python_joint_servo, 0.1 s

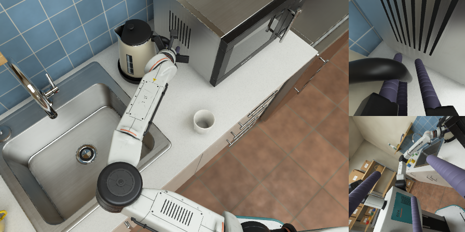R joints 156 62 39 114 43 -72 121, 457 -97 1317, -17 98 -7, 97 16 -16, 116. L joints 134 72 39 93 -85 -31 30, 770 496 1035, 82 -9 -57, -8 -100 5, 35. Torso joints 697. Camera 72 465 1933, 41 0 -91, 7 -100 3
right.servo_j([2.719, 1.085, 0.683, 1.985, 0.754, -1.259, 2.114])
right.gripper.move(0.116)
left.servo_j([2.333, 1.252, 0.689, 1.628, -1.489, -0.544, 0.519])
left.gripper.move(0.035)
torso.move(0.697)

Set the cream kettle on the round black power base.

right.servo_j([2.718, 1.084, 0.683, 1.983, 0.754, -1.260, 2.114])
left.servo_j([2.333, 1.248, 0.682, 1.631, -1.519, -0.545, 0.540])
left.gripper.move(0.074)
